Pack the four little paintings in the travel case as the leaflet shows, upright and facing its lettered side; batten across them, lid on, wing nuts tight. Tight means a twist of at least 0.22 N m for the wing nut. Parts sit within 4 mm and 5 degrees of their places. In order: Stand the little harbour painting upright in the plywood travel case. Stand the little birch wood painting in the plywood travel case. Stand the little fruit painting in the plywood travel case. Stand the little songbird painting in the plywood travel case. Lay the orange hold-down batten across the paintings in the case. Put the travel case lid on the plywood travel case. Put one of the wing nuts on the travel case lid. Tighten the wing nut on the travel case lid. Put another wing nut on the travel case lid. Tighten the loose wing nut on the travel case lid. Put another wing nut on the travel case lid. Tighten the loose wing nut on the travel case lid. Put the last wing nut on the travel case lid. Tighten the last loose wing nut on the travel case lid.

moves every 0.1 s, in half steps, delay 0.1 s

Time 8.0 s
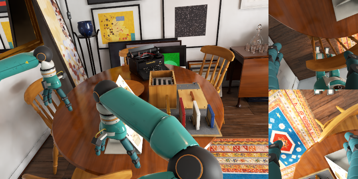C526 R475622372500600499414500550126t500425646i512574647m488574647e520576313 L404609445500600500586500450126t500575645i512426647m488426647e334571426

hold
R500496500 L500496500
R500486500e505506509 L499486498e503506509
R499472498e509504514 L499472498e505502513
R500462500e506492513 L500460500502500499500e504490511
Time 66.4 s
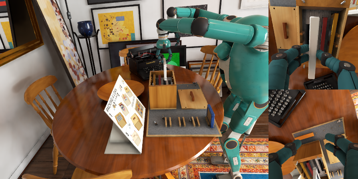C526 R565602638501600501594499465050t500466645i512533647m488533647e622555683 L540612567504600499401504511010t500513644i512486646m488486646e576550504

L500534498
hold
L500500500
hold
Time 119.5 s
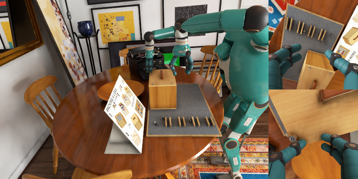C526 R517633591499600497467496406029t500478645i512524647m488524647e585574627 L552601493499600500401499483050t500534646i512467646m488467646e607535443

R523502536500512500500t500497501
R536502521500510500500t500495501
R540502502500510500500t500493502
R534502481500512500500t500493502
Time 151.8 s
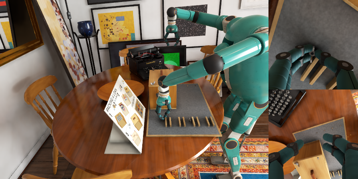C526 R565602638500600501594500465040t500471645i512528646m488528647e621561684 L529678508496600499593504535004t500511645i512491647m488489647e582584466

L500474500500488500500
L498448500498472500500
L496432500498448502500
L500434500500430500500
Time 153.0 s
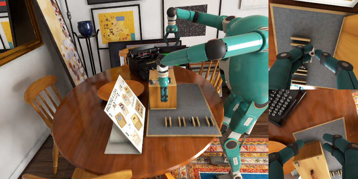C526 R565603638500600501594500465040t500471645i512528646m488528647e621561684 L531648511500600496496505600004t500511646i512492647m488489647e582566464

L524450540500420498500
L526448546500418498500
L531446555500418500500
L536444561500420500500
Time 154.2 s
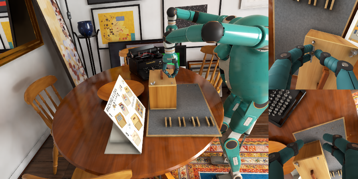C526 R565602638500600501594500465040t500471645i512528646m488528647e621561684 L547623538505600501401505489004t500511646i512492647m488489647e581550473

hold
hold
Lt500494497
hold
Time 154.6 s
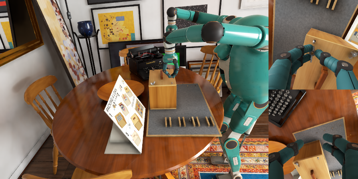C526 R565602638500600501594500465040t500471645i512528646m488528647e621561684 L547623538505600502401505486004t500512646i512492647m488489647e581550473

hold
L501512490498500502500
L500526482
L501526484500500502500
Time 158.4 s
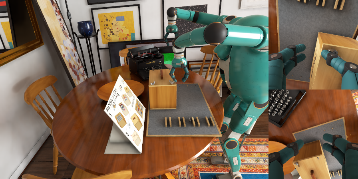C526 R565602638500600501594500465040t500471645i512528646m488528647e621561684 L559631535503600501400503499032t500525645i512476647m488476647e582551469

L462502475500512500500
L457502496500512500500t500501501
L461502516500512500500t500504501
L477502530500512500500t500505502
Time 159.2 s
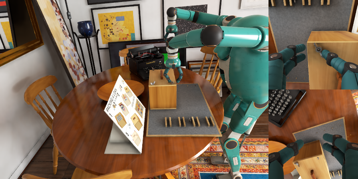C526 R564602638500600501594500465040t500471645i512528646m488528647e621561684 L551631538504600500402504517035t500528646i512476647m488476647e580553472

L544500494500514500500t500499499
L534500473500512500500t500496499
L518500460500512500500t500494499
L500500456500512498500t500493499
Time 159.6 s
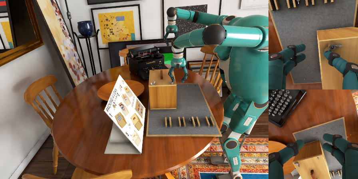C526 R565602638500600501594500465040t500471645i512528646m488528647e621561684 L558631535503600499404503527038t500531646i512476647m488476647e582552469

L482500457500512498500t500493499
L465502471500512500500t500496499e503498492
L455502488500512500500
L459500510498512500500
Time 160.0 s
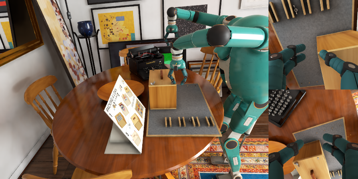C526 R565602638500600501594500465040t500471645i512528646m488528647e621561684 L554631528503600499407503536028t500521645i512476647m488476647e584552464

L468500527498512500500t500503501
L487500537500514502500t500504501
L504500540502514502500t500506501
L523500534502512500500t500506501
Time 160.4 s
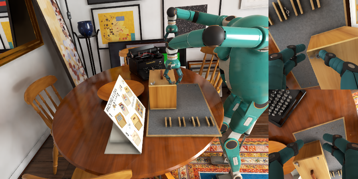C526 R565602638500600501594500465040t500471645i512528646m488528647e621561684 L549631533503600498411503545028t500521645i512476647m488476647e581553470

L538502523500514500500t500505501
L542500500500514500500
L538500480500514500500t500499500
L525502464500512498500
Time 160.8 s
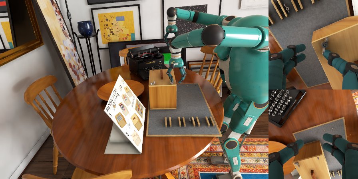C526 R565602638500600501594500465040t500471645i512528646m488528647e621561684 L555631536502600498416503554037t500530646i512476647m488476647e581553471

L506502455500512498500t500495499
L486502457500512500500t500494499
L469500467500514500500t500494499
L456500484498512500500t500495499
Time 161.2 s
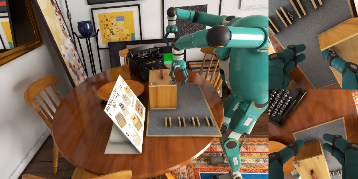C526 R565602638500600501594500465040t500471645i512528646m488528647e621561684 L556632528503600498421503562033t500526645i512476647m488476647e584553464

L454500502498512500500
L464502521500512500500
L479502534500512500500t500503501
L500502538500512500500t500505502
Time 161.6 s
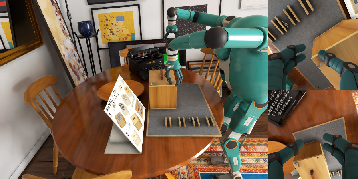C526 R565602638500600501594500465040t500471645i512528646m488528647e621561684 L548632529503600498428504569026t500519644i512476647m488476647e582555466

L517500537500514502500t500507502
L532500525500514502500t500507502
L543502510500514500500t500506501e504490496
L539500488500514498500e510488479
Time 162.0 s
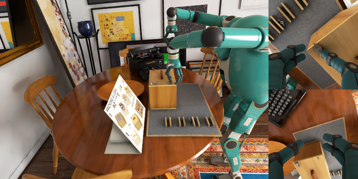C526 R564602638500600501594500465040t500471645i512528646m488528647e621561684 L551632535502600497434503575034t500527646i512476647m488476647e581555471

L529500469500514498500
L510502459500512500500t500497499
L492502457500512500500t500495499
L475500464500512500500t500494499
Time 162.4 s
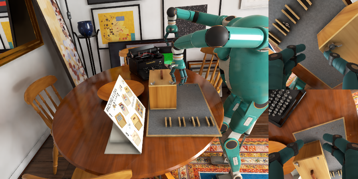C526 R565602638500600501594500465040t500471645i512528646m488528647e621561684 L556632529501600497442503582038t500531646i512476647m488476647e583553465

L460500478500512500500t500493499
L454500498500512500500t500495499
L457502516500512500500
L473500533500512500500
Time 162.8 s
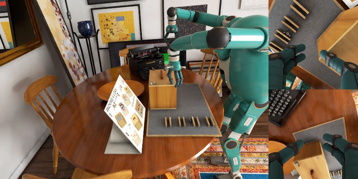C526 R565602638500600501594500465040t500471645i512528646m488528647e621561684 L548632526502600497450503587029t500522645i512476647m488476647e584555464

L490500539500512500500t500503501
L511500537t500504501
L525500530t500506502
L508500521504502504500t500507502
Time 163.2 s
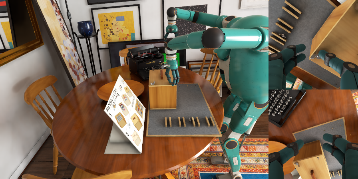C526 R564602638500600501594500465040t500471645i512528646m488528647e621561684 L547632532501600497456503590028t500521644i512476647m488476647e581556470

L487502513506502503500
L484502503
L492500501502500500500t500499500
hold
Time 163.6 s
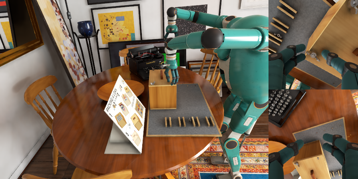C526 R565602638500600501594500465040t500471645i512528646m488528647e621561684 L546632535500600500457500590034t500527646i512476647m488476647e580556471

hold
L502500500502518502500t500495500i500505500m500506500
L500502502502534502500t500494500
L500502502500528500500t500494500i500505500m500506500
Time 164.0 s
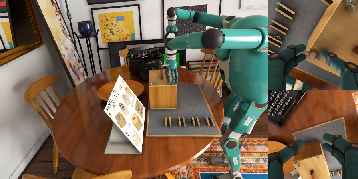C526 R565602638500600501594500465040t500471645i512528646m488528647e621561684 L546632535499600501465499594028t500523646i512478647m488478647e580557470

L500500502500516500500t500497499m500502499
L500500502500514500500t500491497i500507498m500507498
L500500502500520500500t500498500i500503500m500502500e500494504
L502500502500530500500t500494498i500505498m500505498
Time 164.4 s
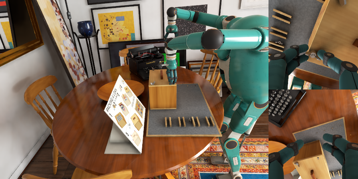C526 R565602638500600501594500465040t500471645i512528646m488528647e621561684 L546632535499600501479499598015t500516644i512484646m488484646e580557470

L502498504500538500500t500502501i500500501m500499501
L502502504500544500500
L502500502500548500500t500503501
L502500502500550500500t500503501m500499500
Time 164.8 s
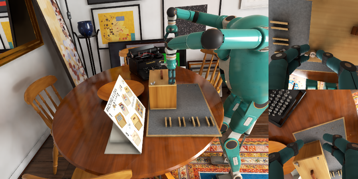C526 R565602638500600501594500465040t500471645i512528646m488528647e621561684 L546632536500600501508499600014t500515645i512484647m488484647e580557471

L502500502500550500500
L502500504498552502500
L502500502498552502500t500502501
L502500502500550500500
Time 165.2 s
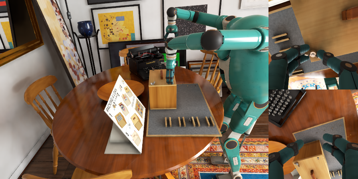C526 R565602638500600501594500465040t500471645i512528646m488528647e621561684 L546632536499600501545500589016t500517645i512484647m488484647e580558471

L502500502500550500500
L502500502500552500500
L502500502500552500500
L502502502500550500500
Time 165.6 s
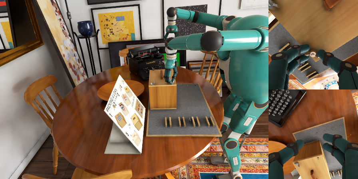C526 R565602638500600501594500465040t500471645i512528646m488528647e621561684 L546632537499600501575500566016t500517646i512484647m488484647e580559471

L502502502500550500500e500496502
L502500502500550500500
L502500500500552502500m500501500
L504500500500552502500
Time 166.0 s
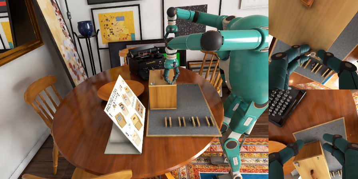C526 R565602638500600501594500465040t500471645i512528646m488528647e621561684 L547632537500600501594500535017t500517646i512484647m488484647e580559471

L502500500500550500500
L502502500498538500500t500501500
L502500500498526500500
L502500500500520500500
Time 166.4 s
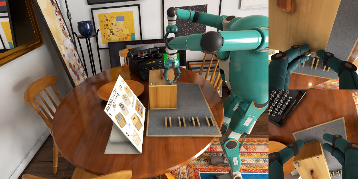C526 R565602638500600501594500465040t500471645i512528646m488528647e621561684 L547632537499600501600501504016t500517646i512484647m488484647e580560470

L500500500500518500500
L502500500500518500500
L502500500500518500500
L500500500500496500500
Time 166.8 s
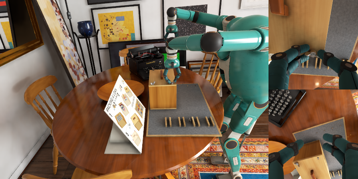C526 R565602638500600501594500465040t500471645i512528646m488528647e621561684 L548632537500600501600500492017t500517645i512484647m488484647e580560471

hold
hold
hold
hold
L500498500500488500500t500505500i500495500m500496499
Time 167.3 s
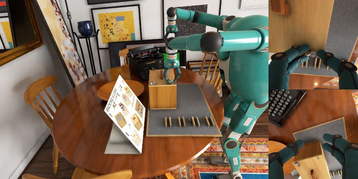C526 R565602638500600501594500465040t500471645i512528646m488528647e621561684 L547632537500600500600500496017t500518646i512484647m488484647e580560471

L498494500500474500500t500514500i500488500m500487499
L498480500500466500500t500516500m500485499
L500464500500462500500t500510500m500489500
L500462500500446500500t500502500m500497501
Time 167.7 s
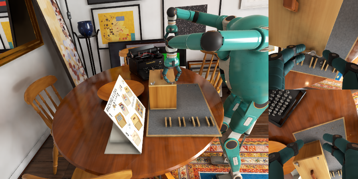C526 R565602638500600501594500465040t500471645i512528646m488528647e621561684 L547629537500600500599500515040t500531646i512474647m488472646e580559471

L500470500500430500500t500498500
L500482498500422500500t500497500
L502490496500422500500e504482500
L505496491498422500500m500501500
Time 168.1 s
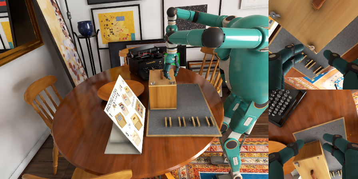C526 R565602638500600501594500465040t500471645i512528646m488528647e621561684 L547623537499600500578500562041t500530646i512472647m488471647e581555470

L507498489498422500500
L507502485498420500500
L508502481500420500500
L510506477500422500500
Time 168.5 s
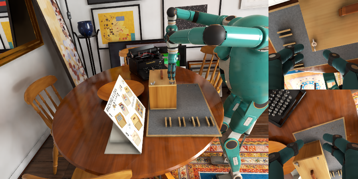C526 R565602638500600501594500465040t500471645i512528646m488528647e621561684 L549623534499600498531502595040t500529646i512472647m488472647e582553469

L512510475498422500500e508490483
L514512473498420500500e510490481
L515514470500420498500e512494477
L517516464500422498500
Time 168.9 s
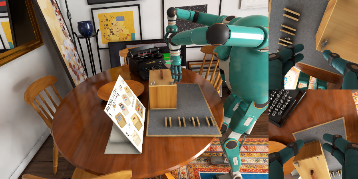C526 R565602638500600501594500465040t500471645i512528646m488528647e621561684 L552625529500600498472502596040t500529646i512472647m488472647e584551465

L519520462498422498500
L518522460498422498500
L518522460500422498500
L517520464500422498500
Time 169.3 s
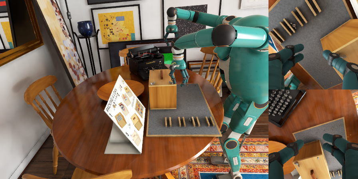C526 R565602638500600501594500465040t500471645i512528646m488528647e621561684 L556630520503600498424503565040t500529646i512472647m488472647e587551459

L513518471500422498500e516496476
L514516473500420498500
L512516473500420498500
L512518475500422498500
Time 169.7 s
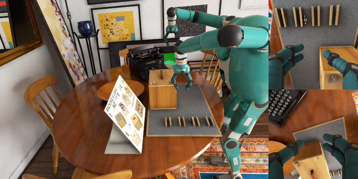C526 R565602638500600501594500465040t500471645i512528646m488528647e621561684 L559633514504600501401504511040t500529646i512472647m488472647e591551453

L512520475500422498500
L512520477500422498500
L510520479500422498500e514498483
L510522479500422498500e515498485
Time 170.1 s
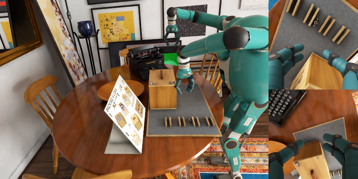C526 R565602638500600501594500465040t500471645i512528646m488528647e621561684 L561638509505600503411506455040t500529646i512472647m488472647e595552448

L510522481502422498500e514502483
L510522481502420498500
L508528481500422498500
L510540477500436500500
